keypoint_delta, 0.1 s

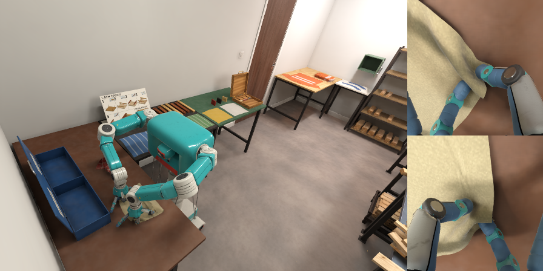R -323 1104 836, 0 100 1, -95 0 30, 13, tips 0 -12 123, 96 0 109, 0 14 122, -93 0 111. L -208 1104 714, 0 100 0, 51 0 -86, 12, tips 0 10 123, 96 0 108, 0 -16 123, -96 0 108. Base. Camera 1116, 9 56 82, 99 -15 0

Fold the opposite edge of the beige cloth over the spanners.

R501504500494501502505501499t500504501i501500500m500497501r497500498 L499503502497501507504501495t500496500i500500500m500504500r500500500
